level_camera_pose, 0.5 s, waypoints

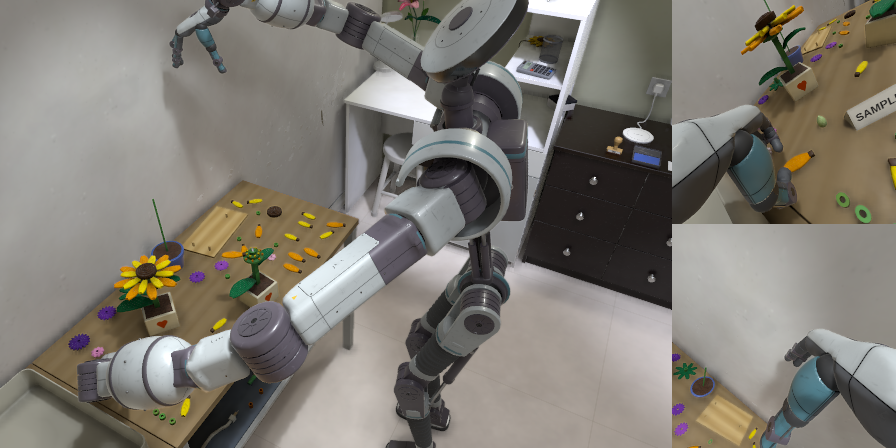R -394 638 1474, 0 100 0, -95 0 31, 119, tips 21 -14 152, 30 130 154, 6 130 155. L -548 1228 795, -1 100 2, 40 2 -92, 17, tips 24 -32 133, 25 -84 135, 9 -54 93. Base. Camera 1271, 0 64 77, 100 0 0
R402660619500600500405500531119t500500500i500500500m500500500 L363807449499600502540502408017t500500500i500500500m500500500 B500500500

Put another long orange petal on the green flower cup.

R401660619 L363818451499600502539502408017m500500499
